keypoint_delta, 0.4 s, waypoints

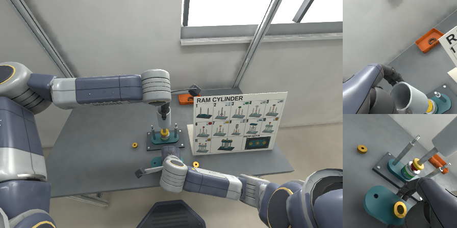R -19 598 216, 0 100 0, -9 0 100, 53, tips 15 12 124, 24 80 125, 6 80 125, -10 43 56, -22 41 51. L -32 399 351, 0 100 0, 10 0 -100, 51, tips 15 -14 124, 24 -79 125, 6 -80 125, -10 -43 56, -22 -42 51. Base. Head -5 50. Camera 648, 0 77 64, 100 0 0

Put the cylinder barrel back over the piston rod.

R499499500499500515502500485t502531494i499485498m499485497r500500500l500500500 L498577499501500517503499488t502470493i498516497m500516496r500500500l500500500 B500500500
